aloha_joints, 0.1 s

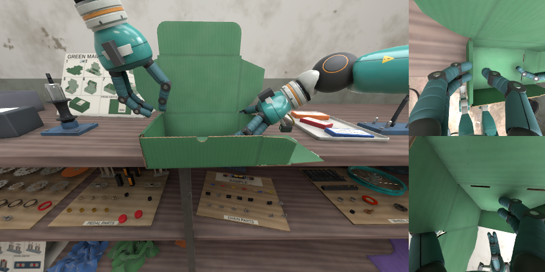R joints 64 58 -54 95 -79 41 36, 551 -77 36, 25 74 -62, -96 15 -22, 78, tips 0 -48 145, 12 47 147, -12 47 147. L joints 94 64 -72 114 -101 70 -15, 508 116 112, 32 -21 -92, 0 -98 22, 17, tips 0 18 146, 12 -17 147, -12 -17 147. Torso joints 455. Base. Head 0 25. Camera 197 0 183, 91 0 -42, 0 -100 0
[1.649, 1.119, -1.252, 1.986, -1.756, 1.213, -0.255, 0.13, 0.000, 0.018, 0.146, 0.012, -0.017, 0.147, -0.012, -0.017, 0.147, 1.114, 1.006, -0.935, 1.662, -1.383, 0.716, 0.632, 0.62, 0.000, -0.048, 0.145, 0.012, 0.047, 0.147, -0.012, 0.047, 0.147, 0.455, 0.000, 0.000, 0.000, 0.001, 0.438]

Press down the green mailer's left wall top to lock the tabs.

[1.603, 1.168, -1.222, 1.991, -1.700, 1.084, -0.304, 0.07, 0.000, 0.012, 0.146, 0.012, -0.012, 0.147, -0.012, -0.012, 0.147, 1.108, 1.004, -0.949, 1.666, -1.417, 0.698, 0.634, 0.62, 0.000, -0.047, 0.145, 0.012, 0.050, 0.148, -0.012, 0.046, 0.147, 0.455, 0.000, 0.000, 0.000, 0.000, 0.437]
